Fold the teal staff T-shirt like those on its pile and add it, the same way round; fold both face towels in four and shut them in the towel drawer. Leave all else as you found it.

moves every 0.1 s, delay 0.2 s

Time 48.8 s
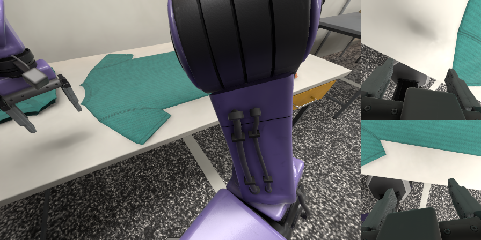C545 R521554369500600500570500571094e512509286 L423570321500600500570500571094e420533239 E455546

hold
E509499
E531496
E563492
E597487
E626483
E644481
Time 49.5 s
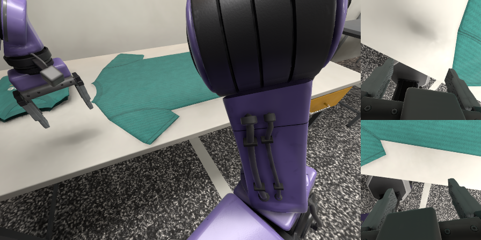C544 R541554365500600500580500560094e520509284 L436570331500600500580500560094e422533250 E463544

E648480
E639481
E617484
E584489
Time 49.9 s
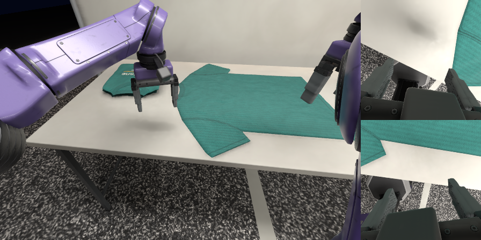C540 R600556328500600500599500514094e543511268 L493572349500600500599500514094e441535285 E492541

hold
hold
hold
hold
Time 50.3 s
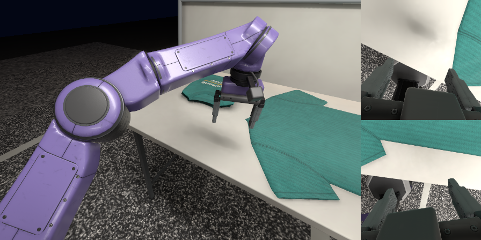C537 R632557279500600500596500473094e555512247 L541573341500600500596500473094e469536304 E516537

hold
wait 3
Re499497501 L500501500e499498502
R500501500e498494502 Le497495503
Re497489504 Le495491506
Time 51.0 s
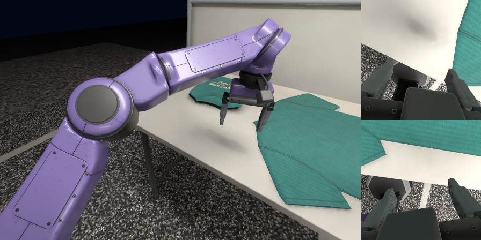C537 R633557276500600500596500471094e555512245 L544573340500600500596500471094e471536305 E517537

Re497485505 Le494488507
Re496481506 Le493485509
Re496479507 Le493484510
Re496477507 Le493483510
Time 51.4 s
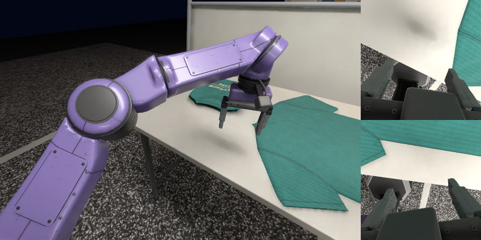C537 R633561276500600500596500471094e555513246 L544577340500600500596500471094e469538306 E517537

Re497477507 Le493483509
Re497478507 Le494484509
Re498480506 Le495485507
R500499500e498483505 L500499500e496487506
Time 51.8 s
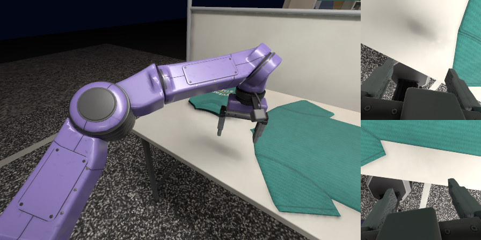C537 R633569276500600500596500471094e554514248 L544585340500600500596500471094e467541309 E517537

Re499487504 Le497490504
hold
hold
hold
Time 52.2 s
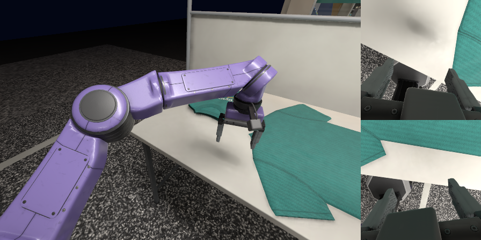C537 R633575276500600500596500471094e553515250 L544591340500600500596500471094e466542311 E517537

hold
E498500
E482502
E454507
E418512
E386516
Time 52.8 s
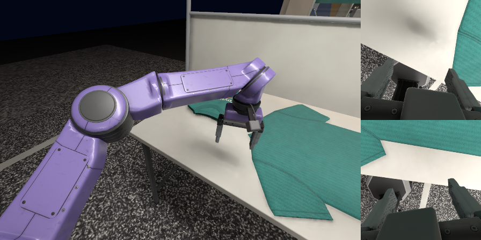C537 R632576277500600500596500472094e553515251 L543591341500600500596500472094e465542311 E516537

E363519
E353521
E358521
E376518
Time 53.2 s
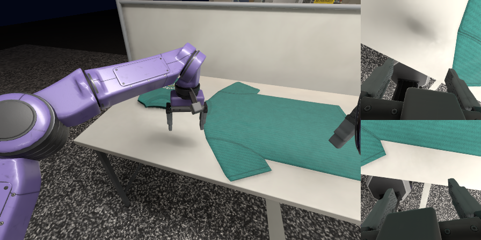C540 R603574325500600500599500511094e540513270 L496590349500600500599500511094e436541291 E494541

E407513
E444508
hold
hold
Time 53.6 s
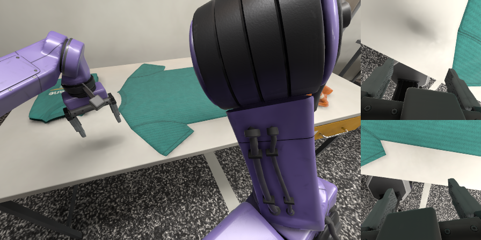C545 R539573365500600500579500561094e514512286 L435589331500600500579500561094e414540250 E462545

hold
hold
hold
hold
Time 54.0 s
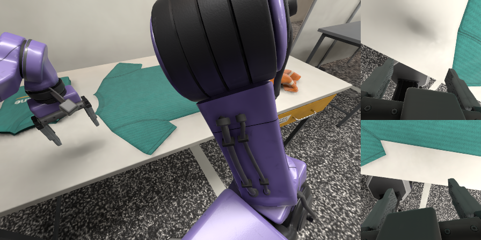C546 R526573369500600500573500568094e508512287 L426588324500600500573500568094e412539242 E457546

R500499500 L500499499
R500496500e500496500 L500497499e499497500
R500492500e500492500 L500492500e499492500
R500485499e500485500 L500485500e500485500
R500479499e500479500 L500478500e500479500
R500472499e500474499 L500472500e501474500
R500466500e502471499 L500466500e502470500
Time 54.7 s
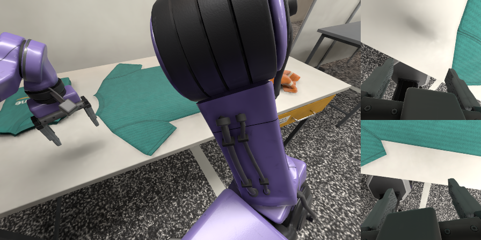C546 R526573369500600500573500568094e509512287 L426588324500600500573500568094e412539242 E457546

R500466500e501470500 L500467500e501470500
R500467500e501470500 L500467500e501469500
R500470500e500470500 L500469500e500470500
R500470500e500470500 L500470500e500470500
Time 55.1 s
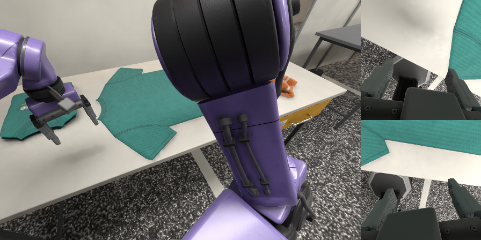C546 R526571369500600500573500568094e509511287 L426587324500600500573500568094e413539242 E457546

R500470500e500470500 L500470500e500470500
R500469500e500470500 L500469500e500470500
R500471500e500470500 L500471500e500470500
R500471500e500470500 L500470500e500470500
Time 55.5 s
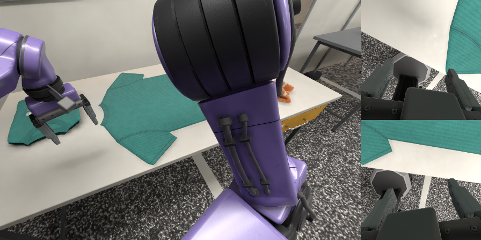C546 R526571369500600500573500568094e509510287 L426587324500600500573500568094e413538242 E457546

R500471500e500470500 L500470500e500470500
R500470500e500470500 L500469500e500470500
R500469499e500470500 L500470499e500470500
R500470499e500470500 L500471499e500470500
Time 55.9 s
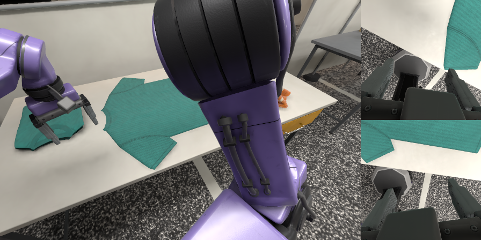C546 R526571369500600500573500568094e509511287 L426587324500600500573500568094e413539242 E457546

R500471499e500471500 L500472499e500470500
R500471500e500471500 L500471500e500471500
R500471500e500471500 L500471500e500471500
R500471500e500471500 L500471500e500471500
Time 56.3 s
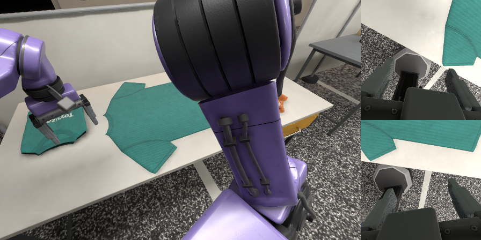C546 R526571368500600500573500568094e509511287 L426587324500600500573500568094e413539242 E457546

R500472500e500471500 L500472500e500471500
R500473500e499471500 L500473500e499472500
R500476500e498472501 L500476500e498473500
R500482500e498477501 L500482500e498479500
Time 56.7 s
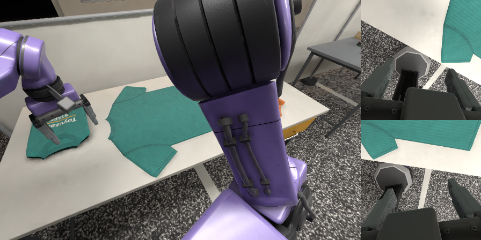C546 R526571369500600500573500568094e509511286 L426587324500600500573500568094e413539241 E457546

R500489500e498485500 L500489500
hold
hold
hold
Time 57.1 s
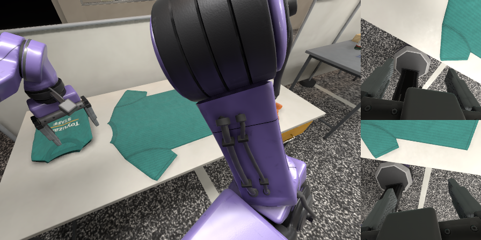C546 R526573369500600500573500568094e508512287 L426589324500600500573500568094e412539242 E457546

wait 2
R500502499499500500500
R499509497496500499500
R497520494491501498500e503501510
R495532489486501497500e505501516
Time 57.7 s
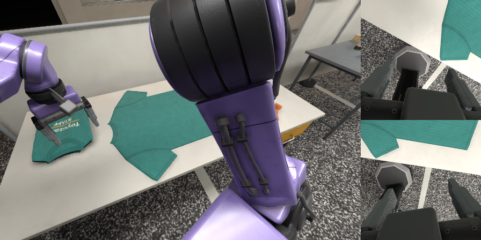C546 R526573369500600500573500568094e508512287 L426589324500600500573500568094e412540242 E457546

R494543484482501495500e508501522
R493552478478501494500e509503528
R491558472474500492500e511505534
R490562464471499490500e512508540
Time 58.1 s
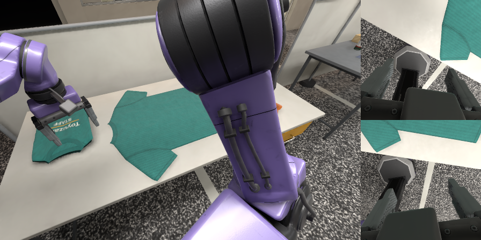C546 R525581366503599488574506567094e509512291 L426589324500600500573500568094e412540242 E457546

R488564457469497489500e515510544
R487563451468495488500e517514547
R486559445468493487500e521518550
R485553442469490487500e524522551
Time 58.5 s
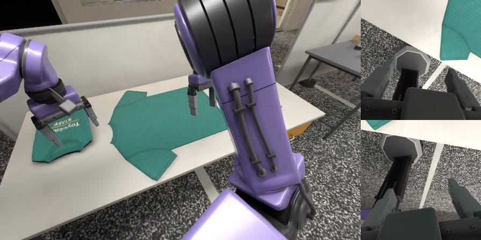C546 R522600356512591460575518564094e513514302 L426589324500600500573500568094e412539242 E457546

R484546441472487488500e527526552
R482538443476485490500e530530551
R480530446481483492500e534533549
R478523452486483496500e537537546
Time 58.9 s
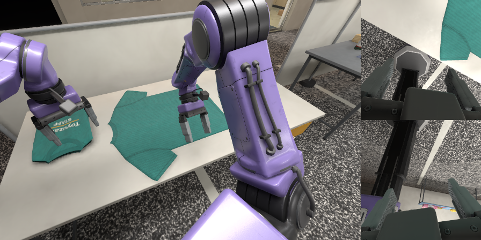C546 R518618339529569434572529563094e519520318 L426589324500600500573500568094e412539241 E457546

R475516460492483500500e541540543
R473510469498485504500e544543539
R472505479503487508500e547545534
R472503488508490513500e549547529
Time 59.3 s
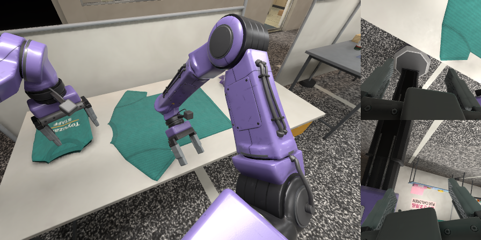C546 R512626323546554430562537569094e530531333 L426589324500600500573500568094e412539242 E457546

R475503498511493517500e551549523
R478504507513496520500e553552518
R482503517516500521500e555552511
R486501528519504521500e557548504
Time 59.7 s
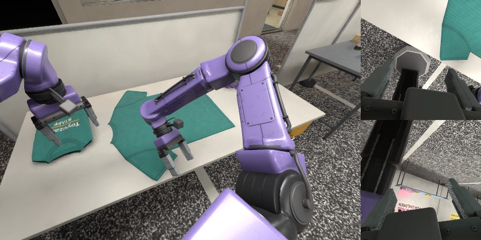C546 R503628318549562439548538579094e544545342 L426589324500600500573500568094e412540242 E457546

R491498538522509520500e555544497
R496494545523513518500e555538491
R502491551524516516500e551534487
R509488554525519513500e549528483
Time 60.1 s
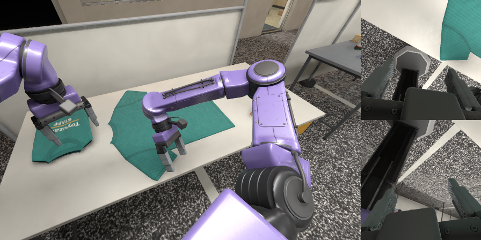C546 R498629324532582452542533585094e561560345 L426589324500600500573500568094e412539241 E457546

R515486554525520511500e544522481
R520485552524520508500e540517480
R522484548522519506500e534511480
R523484542519517505500e529508482
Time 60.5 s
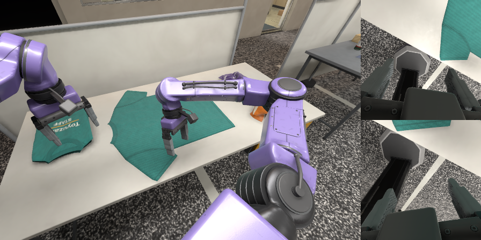C546 R500625342509596474555517582094e579571339 L426589324500600500573500568094e412540242 E457546

R522485536516515503500e523505483
R519487528513512502500e518504486
R515490520509509501500
R509494512506505501500
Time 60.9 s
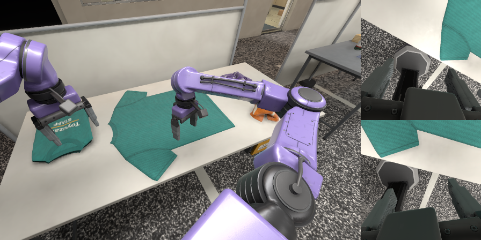C546 R506621354501600491568505574094e586573335 L426589324500600500573500568094e412540242 E457546

hold
hold
hold
hold
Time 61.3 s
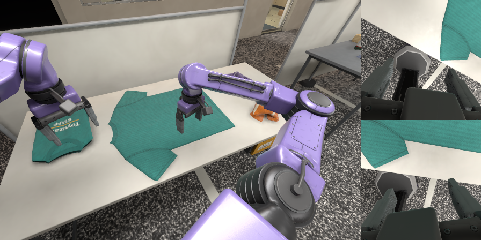C546 R510619359500600500573500568094e589574332 L426589324500600500573500568094e412540242 E457546

hold
L500502501501500500500
L499505504502500501500
L498511508504499502500
L497517513507499503500
L497522518510498504500e490516502
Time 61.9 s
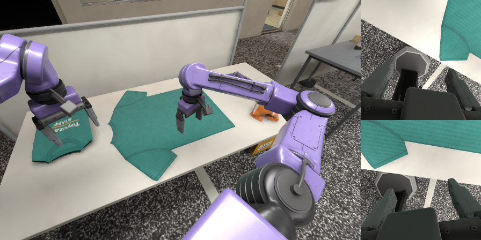C546 R510618360500600500573500568094e589574332 L426589325500600501573500568094e412540242 E457546

L497526523513498504500e487521503
L500529528516498504500e485526502
L503530534520498503500e485529503
L509529538524498501500e484533503
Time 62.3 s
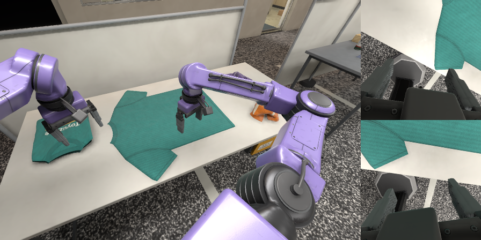C546 R510618360500600500573500568094e589574332 L425596330495599511572496569094e410544242 E457546

L515526542528498498500e483537501
L518521543531497493500
L519517542532496489500
L517513538532495484500
